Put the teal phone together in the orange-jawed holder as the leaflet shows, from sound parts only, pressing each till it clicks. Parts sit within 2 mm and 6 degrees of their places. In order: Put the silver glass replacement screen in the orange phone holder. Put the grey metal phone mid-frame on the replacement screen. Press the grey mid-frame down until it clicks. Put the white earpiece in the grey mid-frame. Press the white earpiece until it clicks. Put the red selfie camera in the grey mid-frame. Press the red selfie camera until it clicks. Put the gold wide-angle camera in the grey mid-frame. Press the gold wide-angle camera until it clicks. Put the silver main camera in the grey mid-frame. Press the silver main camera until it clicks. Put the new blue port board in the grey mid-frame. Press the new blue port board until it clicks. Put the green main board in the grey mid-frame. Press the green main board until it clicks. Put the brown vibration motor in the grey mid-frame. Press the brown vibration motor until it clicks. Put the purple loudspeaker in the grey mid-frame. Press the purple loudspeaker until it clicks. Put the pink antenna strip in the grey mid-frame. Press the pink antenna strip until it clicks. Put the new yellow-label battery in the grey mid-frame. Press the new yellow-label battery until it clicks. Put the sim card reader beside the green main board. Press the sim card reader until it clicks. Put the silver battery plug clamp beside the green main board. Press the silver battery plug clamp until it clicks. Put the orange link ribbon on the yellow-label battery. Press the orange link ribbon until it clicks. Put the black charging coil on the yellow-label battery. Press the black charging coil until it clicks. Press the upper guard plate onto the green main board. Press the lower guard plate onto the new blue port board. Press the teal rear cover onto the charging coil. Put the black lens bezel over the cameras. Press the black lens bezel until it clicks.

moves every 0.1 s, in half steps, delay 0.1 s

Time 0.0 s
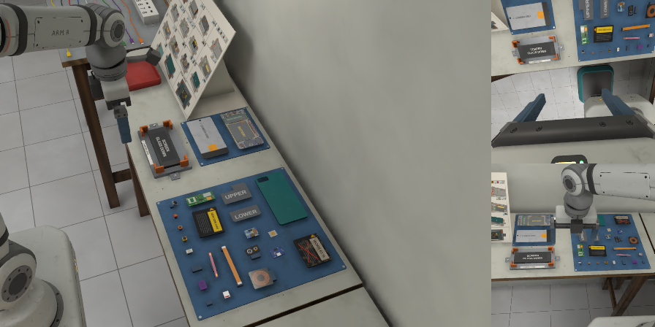C546 R437680455500600501534500406110e398590376

hold
R507500508500494500500
R518500522500486500500
R529502539500478500500
R540504554500470500474
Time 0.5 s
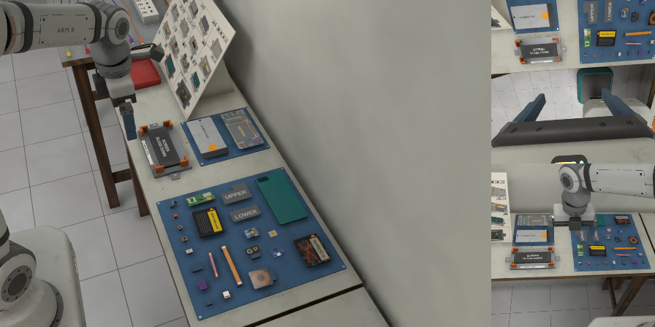C546 R440680458500600501541500409110e399590379

R546506561500464500500
R549508563500464500500
R547510562500464500500
R547512562500464500500
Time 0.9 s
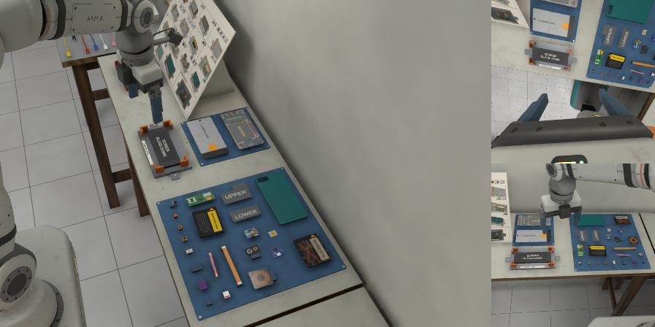C546 R450681471500600500563500422095e407593392

R546518561500462500500
R546520561501462498500
R545524558501464498500
R543528557502464501500
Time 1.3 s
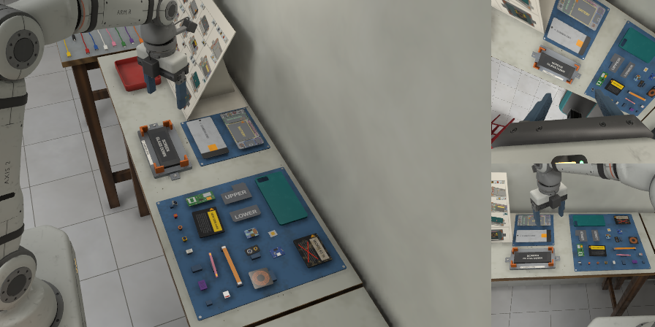C546 R460685484500600500582500442084e415599405

R544534556502464501500
R543538553500464500500
R537544550501464498500
R536550549501464498500
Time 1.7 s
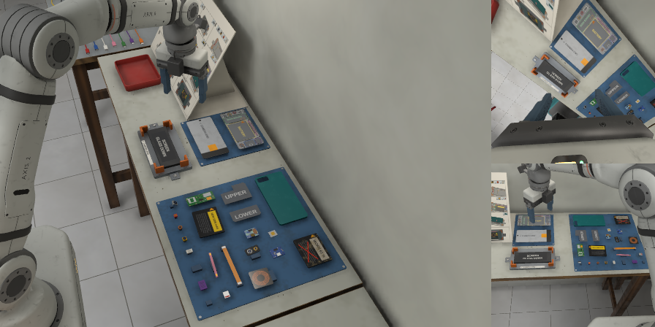C546 R469692496500600500594500466084e423607418

R532554543500464500500
R530560538500464500500
R526566533502464501500
R521568529503464499500
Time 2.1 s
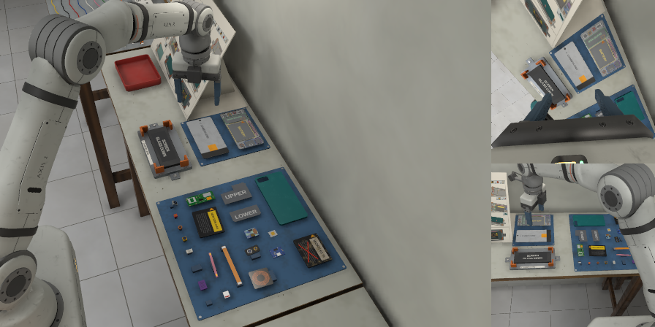C546 R476705505500600499600500493084e430617428

R516572521501464498500
R512574517500462500500
R509574513500464500500
R507572508500466500500
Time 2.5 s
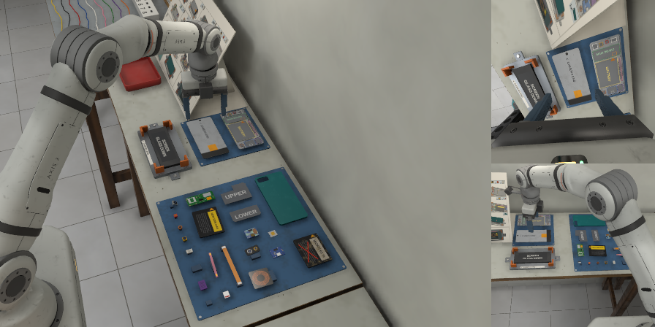C546 R479720509500600500598500521084e434626435

R503558504500474500500
R500538500500484500500
R500520500
hold
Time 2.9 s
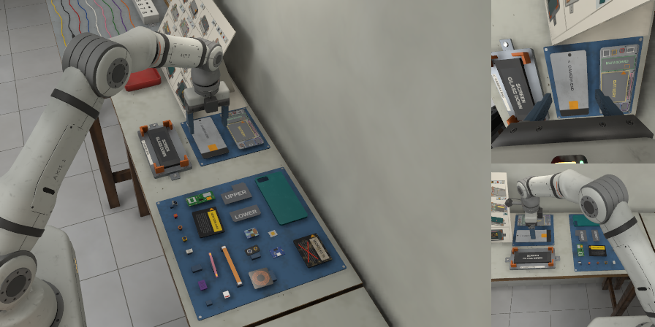C546 R480731510500600499593500537084e437632439

hold
hold
hold
R498504499
R496524500500498500500
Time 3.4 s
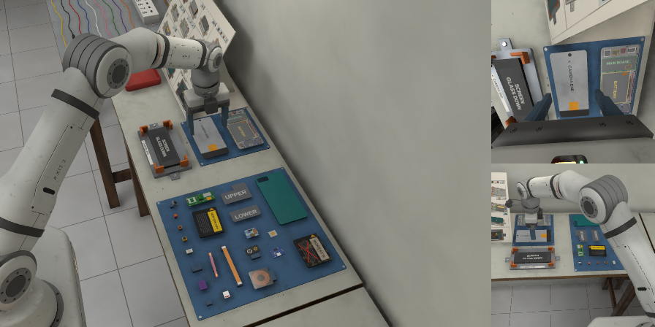C546 R480732510500600499593500536084e437633439

R495544502
R496540503
R497522501
R498508499
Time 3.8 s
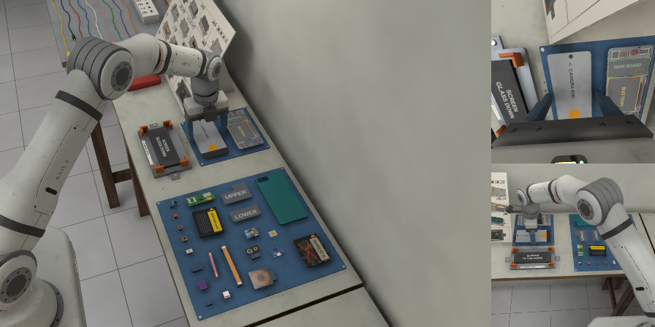C546 R479739511500600499593500537084e437635441

R500504500
hold
R500500500500500500481
hold
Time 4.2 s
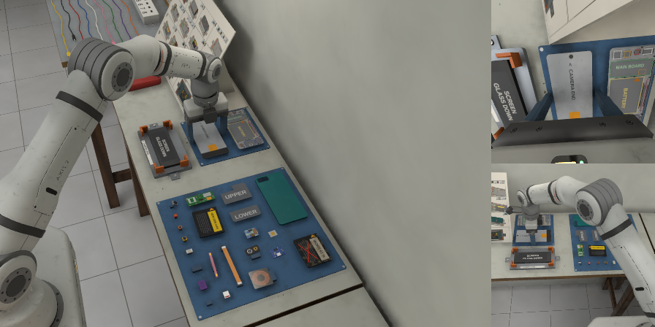C546 R479740511500600499593500537084e438636441

hold
hold
hold
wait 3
R496482498
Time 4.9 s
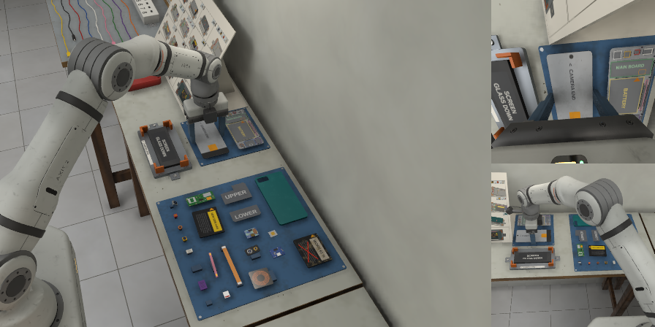C546 R479740511500600499593500537074e438636442

R489464495
R463454484
R435458474
R414472466
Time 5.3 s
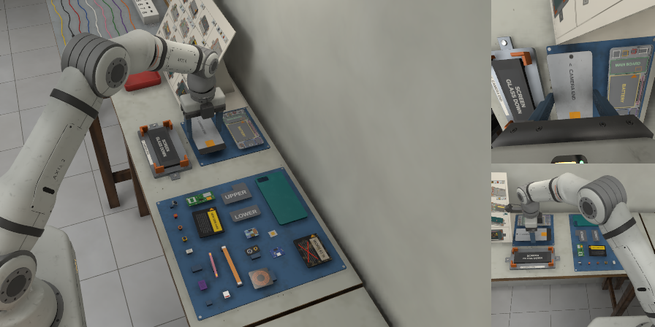C546 R476734509500600500593500537074e435631439

R407486462
R412498465
R424504469
R450510479
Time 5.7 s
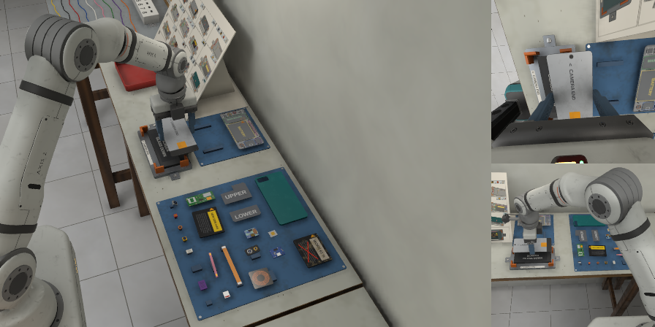C546 R459731503500600500593500537074e424619433

R476514490
R492510498
hold
hold
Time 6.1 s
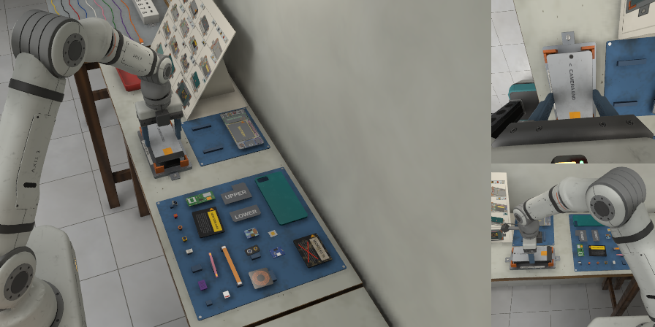C546 R450733499500600499593500537074e421617432

hold
hold
R498516499
R498530499
R500528500
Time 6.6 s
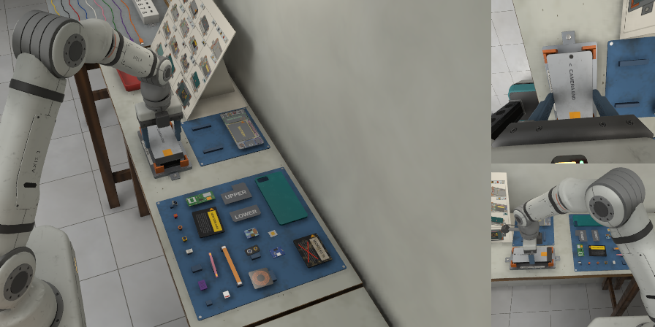C546 R450735499500600499593500537074e422618433

R500516500
R500510500
R498512499
R500516500
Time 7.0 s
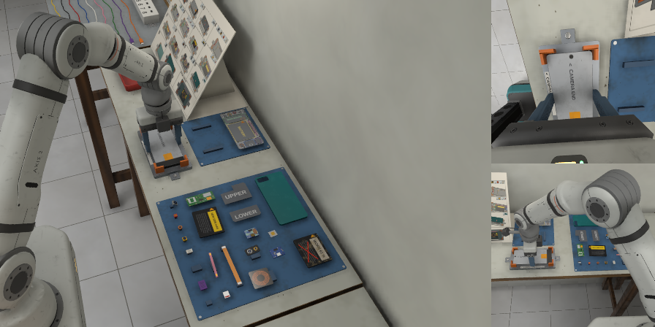C546 R450738499500600499593500537074e422620435

R500522500
R500526500
R498528499
R499528497
R499528497500500500500
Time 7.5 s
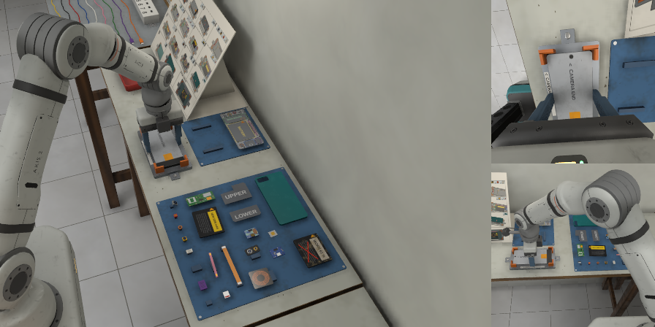C546 R450738499500600500593500537074e422620435

hold
hold
R499514497
R499502497500500500510
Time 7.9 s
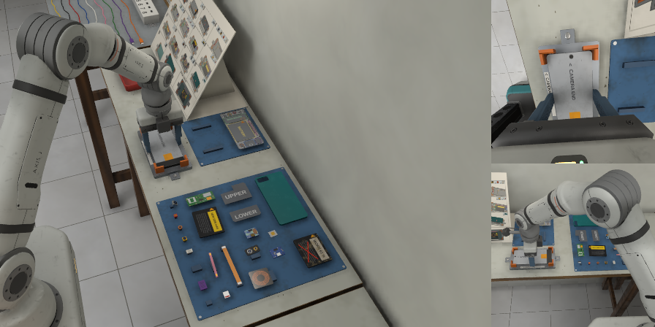C546 R450738499500600500593500537074e422620435

R499500497500500500507
hold
R500498500
R500496500
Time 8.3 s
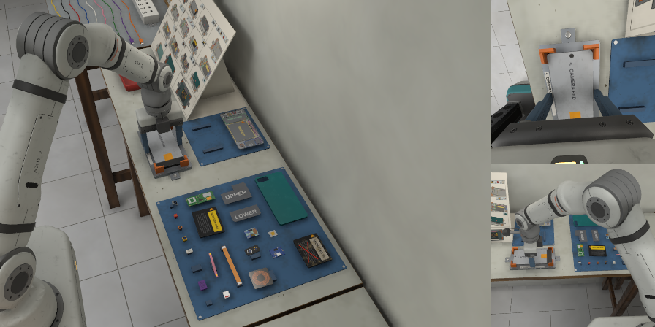C546 R450738499500600500593500537081e422619434

R504480502
R513466506
R542462519
R574470531500500500504
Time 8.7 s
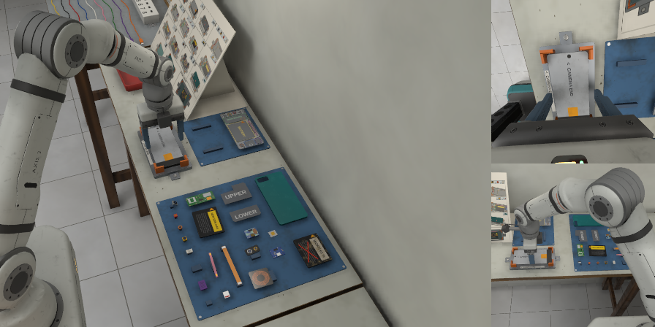C546 R452733500500600500593500537081e422618433

R596486537
R601496540
R602500542
R602502542
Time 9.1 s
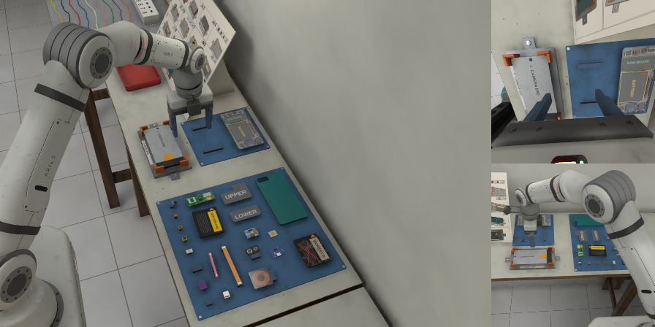C546 R472730508500600500593500537085e431625436

R603502540
R601504540
R593510538
R580520533
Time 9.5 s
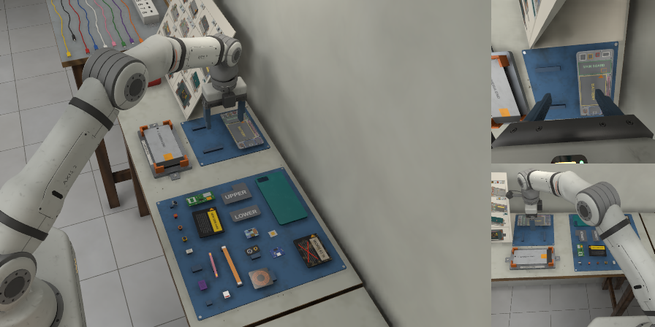C546 R493731516500600500593500537085e443642442

R550524521
R522522509
R505510503
hold
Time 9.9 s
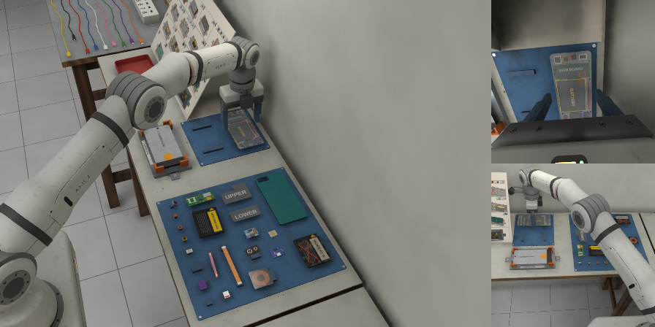C546 R503736520500600500593500537085e450658446

hold
R500500500
hold
hold
R500506500
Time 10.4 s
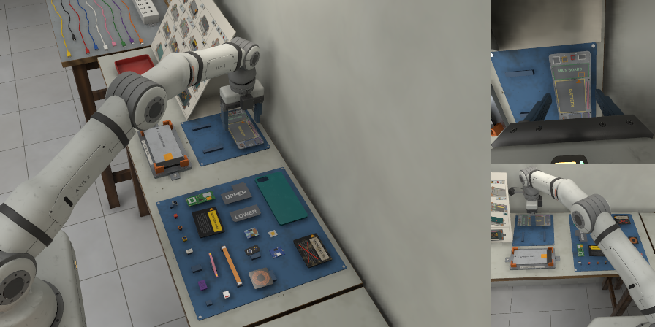C546 R503736520500600500593500537085e450658446

R500514500
R500516500
R500512500
R500506500
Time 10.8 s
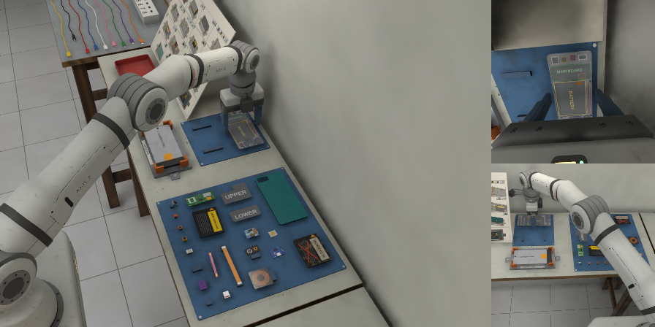C546 R503739520500600500593500537085e450659446

R500504500
hold
R500500500500500500483
hold
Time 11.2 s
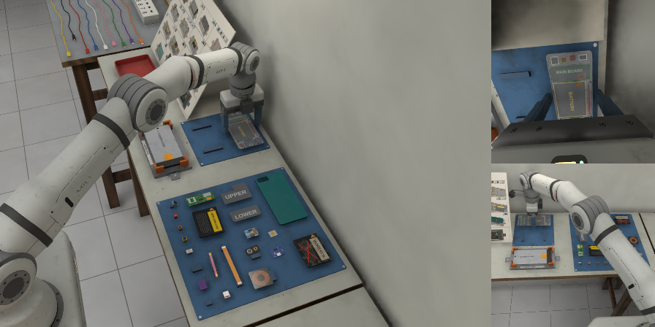C546 R503739520500600500593500537085e450660447

hold
hold
hold
hold
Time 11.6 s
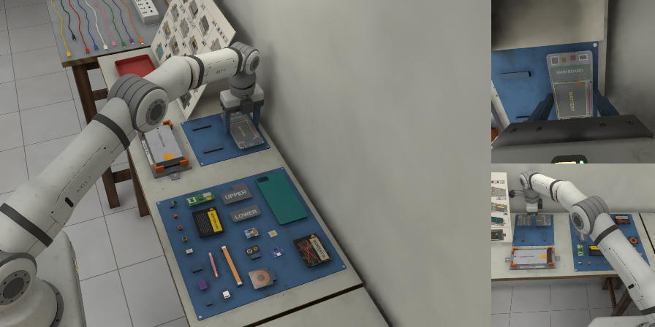C546 R503739520500600500593500537075e450660447

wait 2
R496480498500500500504
R487462496
R457454483
R428462470
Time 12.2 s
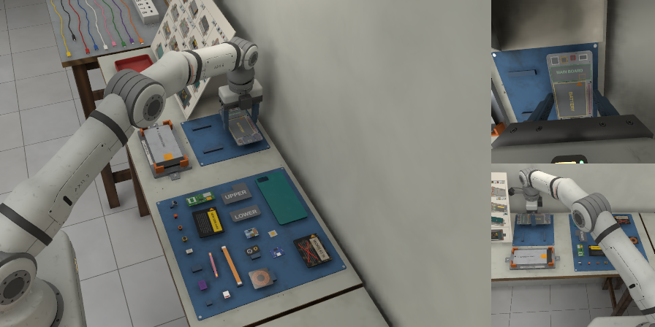C546 R501735519500600500593500537075e449656446

R407474462
R399488460
R398498458
R398498458
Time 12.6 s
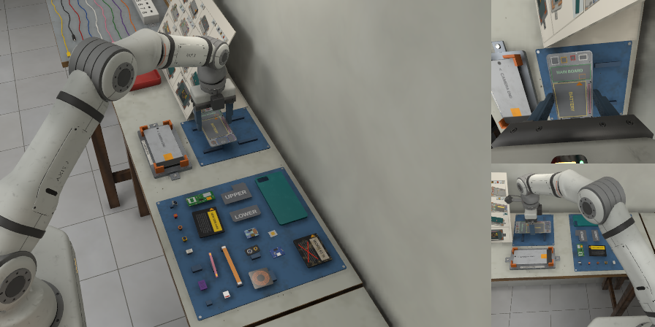C546 R481730512501600501593499537075e439635440

R397498460
R397500460
R405504461
R420508467
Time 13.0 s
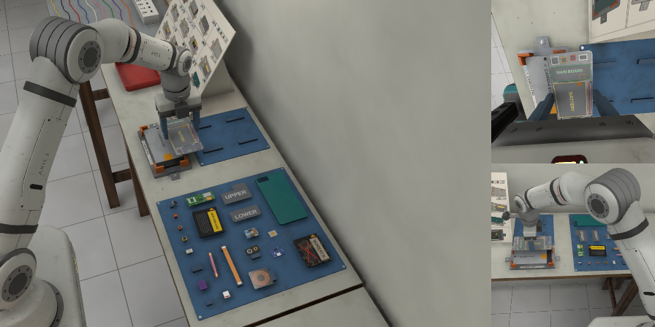C546 R459731503501600500593499537075e427621434

R448514478
R474516489
R490510497
hold
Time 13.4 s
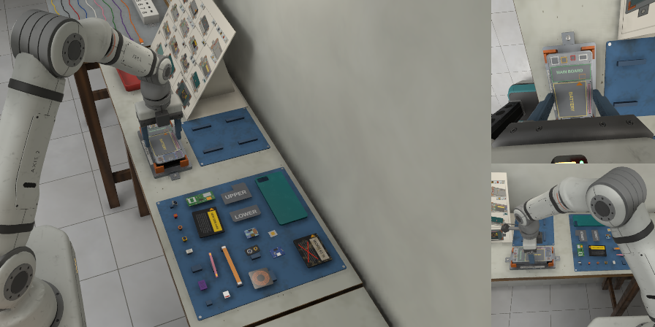C546 R450733499500600500593500537075e421617432

R500500500
hold
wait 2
R502508501
R502516501
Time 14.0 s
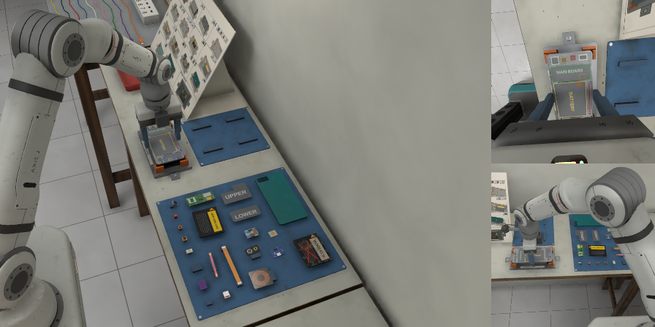C546 R449734499500600500593500537075e421617432

R500516500
R498510499
hold
R500502500500500500510
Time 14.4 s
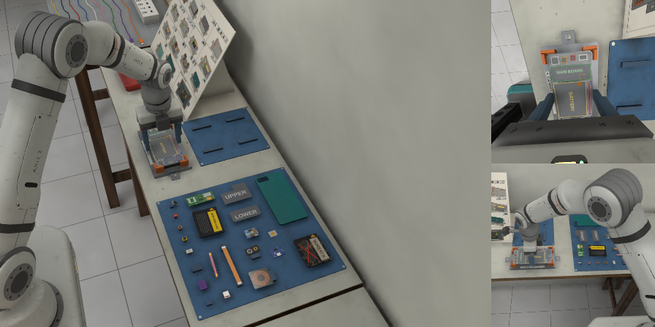C546 R450737499500600500593500537075e422619434

R500500500500498500507
hold
R500500500500500500500
R500498500
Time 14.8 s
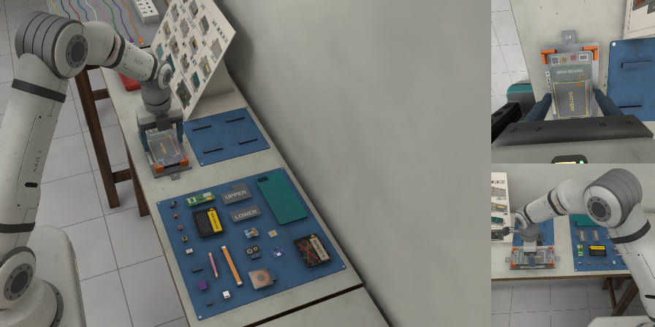C546 R450737499500600500593500538082e422619434

R501492498
R501486498500500500460
R500490500500500500460
R500496500500500500460
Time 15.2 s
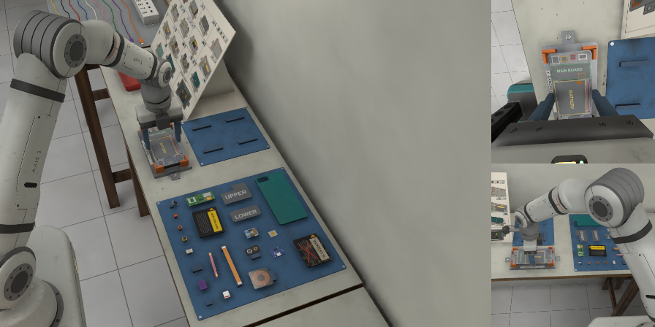C546 R450735499500600500593500538069e422618433

R500500500500500500466
hold
hold
hold
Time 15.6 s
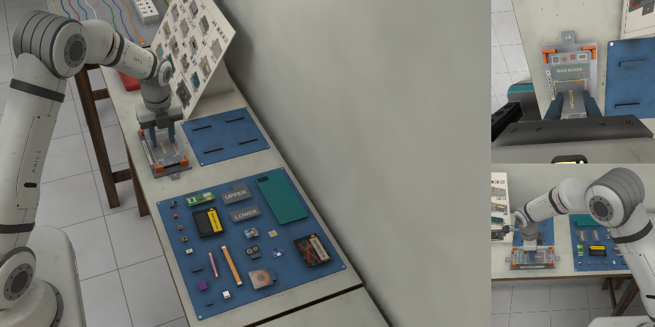C546 R450735499500600500593500538033e422618433

hold
R499498497
R499500488
R498500481
R498504486
